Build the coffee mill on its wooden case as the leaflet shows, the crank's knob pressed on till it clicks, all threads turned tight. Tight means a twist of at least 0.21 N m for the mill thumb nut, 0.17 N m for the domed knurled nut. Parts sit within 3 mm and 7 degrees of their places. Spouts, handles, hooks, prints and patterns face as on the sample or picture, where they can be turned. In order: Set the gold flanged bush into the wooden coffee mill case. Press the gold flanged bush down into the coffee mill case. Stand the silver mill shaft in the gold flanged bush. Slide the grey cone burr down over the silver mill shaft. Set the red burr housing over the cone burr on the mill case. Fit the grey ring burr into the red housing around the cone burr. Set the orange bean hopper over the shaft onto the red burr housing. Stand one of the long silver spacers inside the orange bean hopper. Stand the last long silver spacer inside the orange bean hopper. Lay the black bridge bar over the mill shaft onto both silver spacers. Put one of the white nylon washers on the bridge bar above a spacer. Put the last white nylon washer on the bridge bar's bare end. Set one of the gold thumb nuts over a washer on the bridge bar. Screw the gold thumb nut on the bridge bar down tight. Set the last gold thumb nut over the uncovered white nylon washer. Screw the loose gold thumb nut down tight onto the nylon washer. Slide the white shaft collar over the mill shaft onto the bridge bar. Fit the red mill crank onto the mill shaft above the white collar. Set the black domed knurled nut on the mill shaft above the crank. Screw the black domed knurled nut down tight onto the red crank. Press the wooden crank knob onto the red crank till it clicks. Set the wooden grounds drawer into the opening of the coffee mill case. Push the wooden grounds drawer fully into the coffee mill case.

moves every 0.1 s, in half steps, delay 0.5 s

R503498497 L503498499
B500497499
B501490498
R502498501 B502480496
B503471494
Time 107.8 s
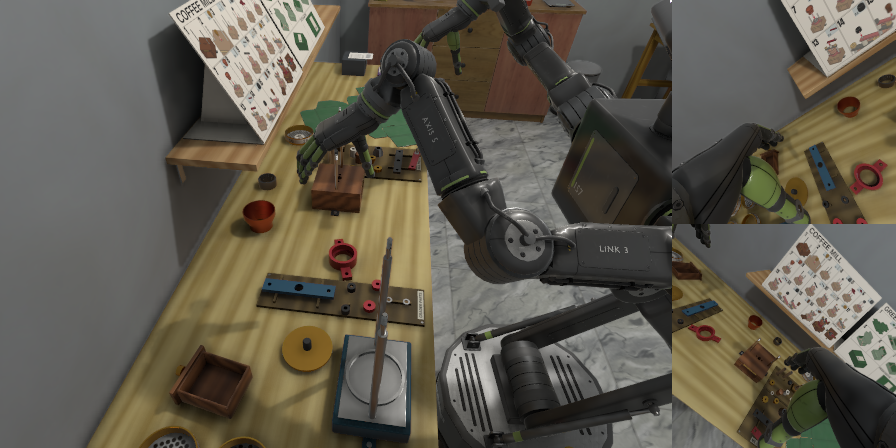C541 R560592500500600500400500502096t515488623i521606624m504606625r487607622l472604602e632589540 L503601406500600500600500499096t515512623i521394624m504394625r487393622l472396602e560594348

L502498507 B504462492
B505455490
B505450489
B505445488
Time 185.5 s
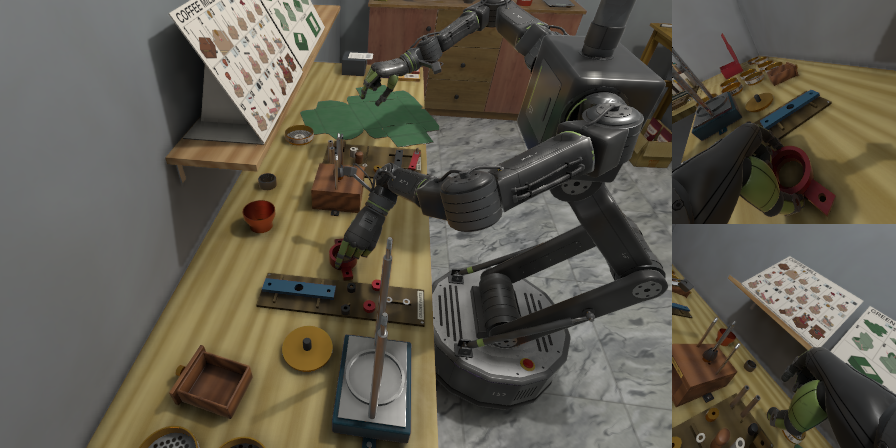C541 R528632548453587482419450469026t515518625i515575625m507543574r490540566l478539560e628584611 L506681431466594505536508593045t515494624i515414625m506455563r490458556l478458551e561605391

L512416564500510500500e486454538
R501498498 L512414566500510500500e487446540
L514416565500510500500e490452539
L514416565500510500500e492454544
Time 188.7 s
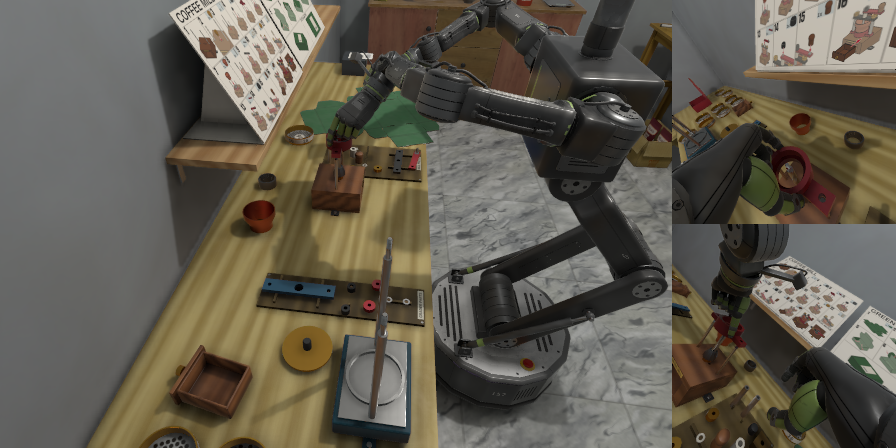C541 R528632549453587482419450469026t515518625i515575625m507543574r490540566l478539560e628584611 L503636498470594514561508578045t515494625i515414625m506455563r490457556l478458551e554581438

L503534499
L501546496
L504550495
L501550496
L501548498502502501500e499522508
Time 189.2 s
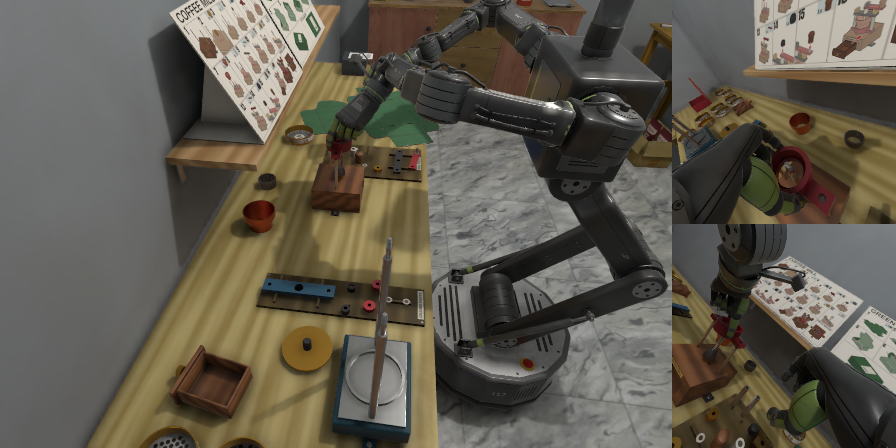C541 R528632548453587482419450469026t515518625i515575625m507543574r490540566l478539560e628584611 L503636497470594514561508579045t515494625i515414625m506455563r490457556l478458551e554581438

L503548499
L503544497
L503538497
L503528499
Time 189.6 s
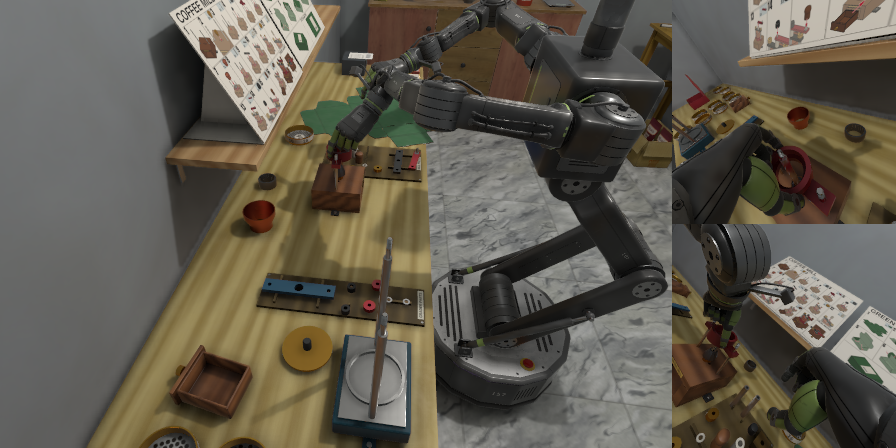C541 R528632549453587482419450469026t515518625i515575625m507543574r490540566l478539560e628584611 L503646497470594514561508578045t515494625i515415625m506455563r490457556l478458551e553587439

L503520499
L501512498t501483499i501516499
L501504496t500494500i500505500
Lt500501500i500499500
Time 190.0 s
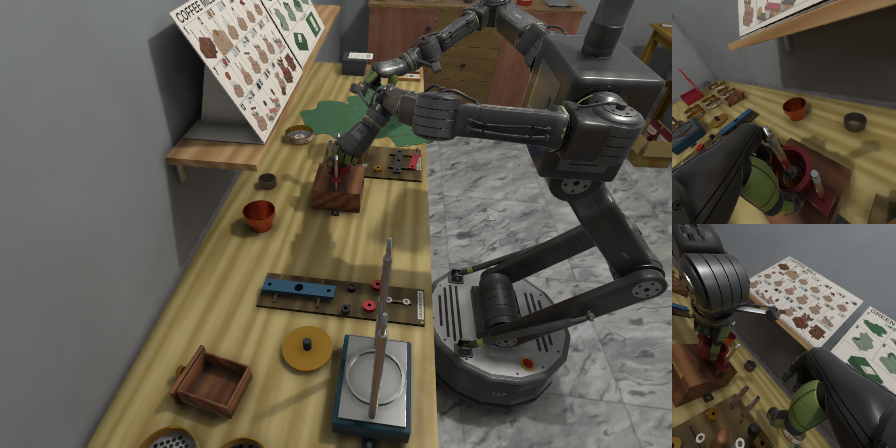C541 R528632549453587482419450469026t515518625i515575625m507543574r490540566l478539560e628584611 L503657497470594515562508578045t515494625i515415625m506455563r490457556l478458551e553593440

Lt500503500i500497500
Lt500505500i500495500
Lt500506500i501493500m500501505r500501502l501502502
L503498499t500502500i501495500m500500506r500502506l500501503
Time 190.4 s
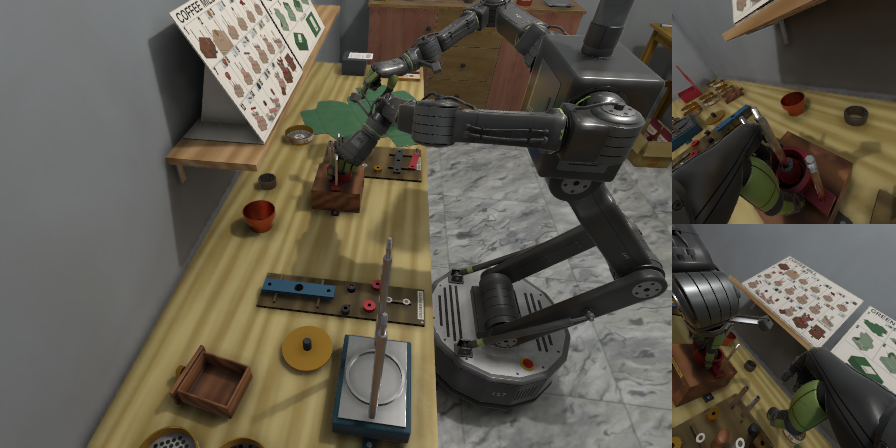C541 R528632549453587482419450469026t515518625i515575625m507543574r490540566l478539560e628584611 L503663497470594515562508578045t515494625i515414625m506455563r490457556l478458551e553596441

Li500498500m500500506r500501504l501502506
Lm500500506
Lr500500502l500500502
Lm500500503l500500502
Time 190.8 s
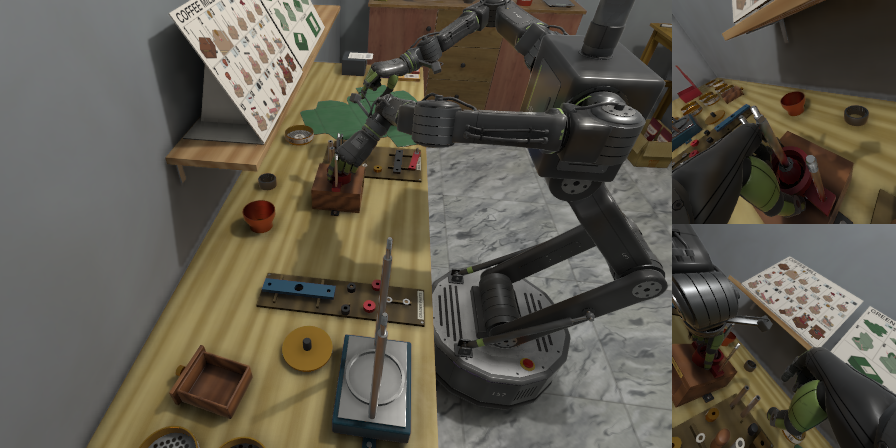C541 R528632549453587482419450469026t515518625i515575625m507543574r490540566l478539560e628584611 L503663497469594515562508578050t516498625i515411625m506455563r490457556l478458551e553596440

Lr500500502
Lm500500501r500500502l501501502
L501494498r500500502
L501474498r500500502l500500501
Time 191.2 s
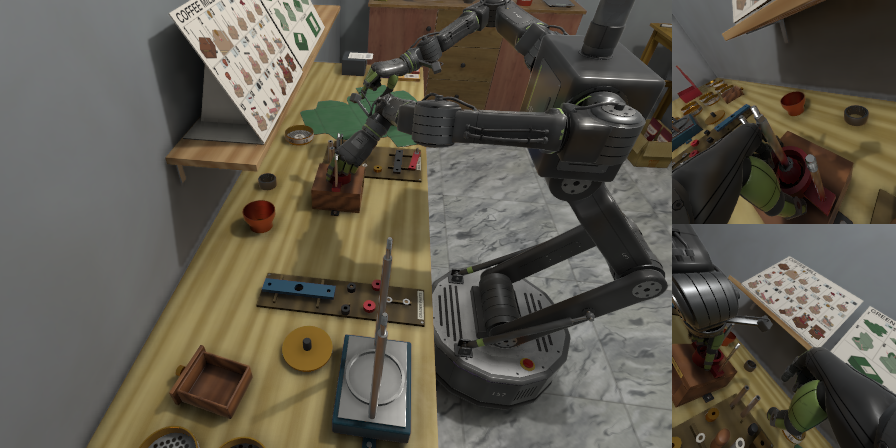C541 R528632549453587482419450469026t515518625i515575625m507543574r490540566l478539560e628584611 L503663497469594515562508578054t515500625i515406625m506456571r490459561l479461556e553596441

L501450498
L501426498r500501501e500456494
L501408496r500501501e501442496
L501398496
L501396496
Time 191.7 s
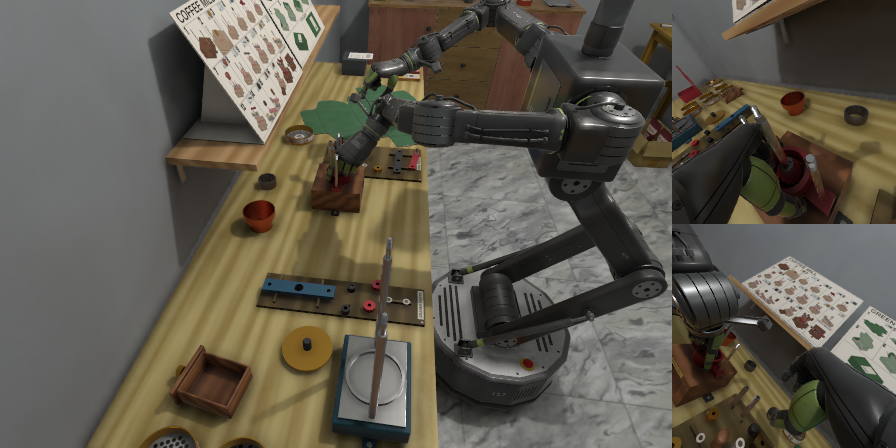C541 R528632549453587482419450469026t515518625i515575625m507543574r490540566l478539560e628584611 L503663497470594515562508578054t515500625i515406625m506456574r490459564l479461559e553596441

L502398494498504499500
L502406490495510502500
L504438478492518505500e507458470
L507472469491528507500e504470450
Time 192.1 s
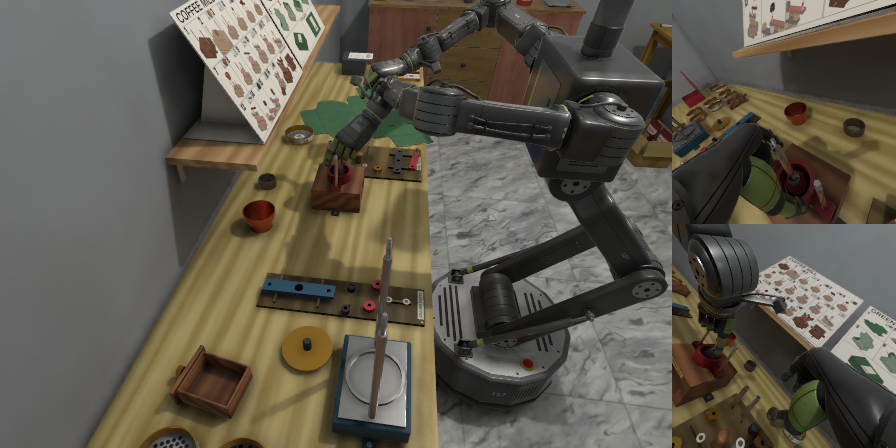C541 R528632548453587482419450469026t515518625i515575625m507543574r490540566l478539560e628584611 L503648497469594515562508578054t515500625i515406625m506456574r490460566l478461560e553587439

L508488462489532507500
L508488462489534507500
L507488464489534507500
L509488465488532508500
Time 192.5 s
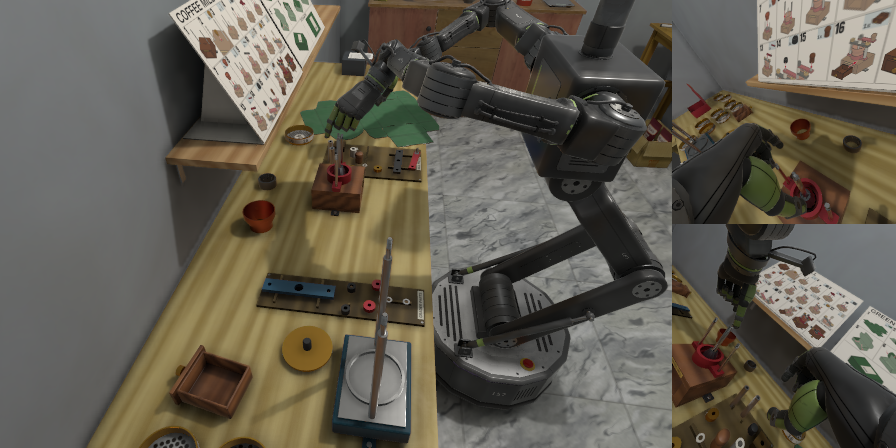C541 R528632549453587482419450469026t515518625i515575625m507543574r490540566l478539560e628584611 L503626496469594514565510576054t515500625i515406625m506456574r490460566l478461560e554576435

L509488465488532508500
L507488464489532507500e516486440
L507488464489532507500
L509488465489534507500
